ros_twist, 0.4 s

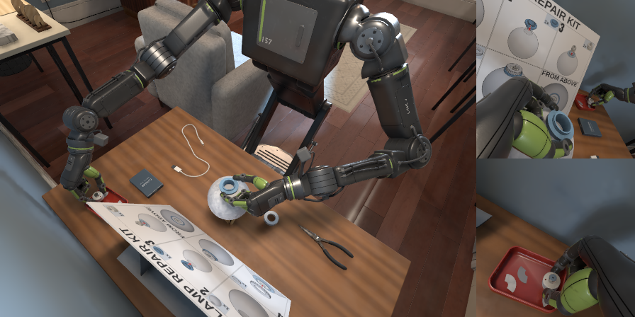R 690 -216 35, -4 31 -95, 100 7 -1, 12, tips 15 28 124, 16 64 125, 6 45 63, -10 42 56, -22 42 51. L 479 114 146, 9 -93 -34, -99 -10 2, 28, tips 15 -15 124, 15 -73 125, 6 -44 64, -10 -41 57, -22 -40 52. Base. Camera 737 298 699, -50 -33 -80, -60 80 5

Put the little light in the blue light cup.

right_twist: {linear: {x: -0.075, y: -0.001, z: 0.092}, angular: {x: 0.00, y: 0.00, z: 0.00}}
right_gripper: {position: 0.000}
right_thumb: {thumb_x: 0.000, thumb_y: 0.000, thumb_z: 0.000}
right_index: {index_x: 0.000, index_y: 0.000, index_z: 0.000}
right_middle: {middle_x: 0.000, middle_y: 0.000, middle_z: 0.000}
right_ring: {ring_x: 0.000, ring_y: 0.000, ring_z: 0.000}
right_little: {little_x: 0.000, little_y: 0.000, little_z: 0.000}
left_twist: {linear: {x: 0.001, y: 0.000, z: 0.006}, angular: {x: 0.00, y: 0.00, z: 0.00}}
left_gripper: {position: 0.013}
left_thumb: {thumb_x: 0.000, thumb_y: 0.000, thumb_z: 0.000}
left_index: {index_x: 0.000, index_y: 0.000, index_z: 0.000}
left_middle: {middle_x: 0.000, middle_y: -0.003, middle_z: -0.001}
left_ring: {ring_x: 0.000, ring_y: -0.001, ring_z: -0.002}
left_little: {little_x: 0.000, little_y: 0.000, little_z: 0.000}
cmd_vel: {linear: {x: 0.000, y: 0.000}, angular: {z: 0.000}}
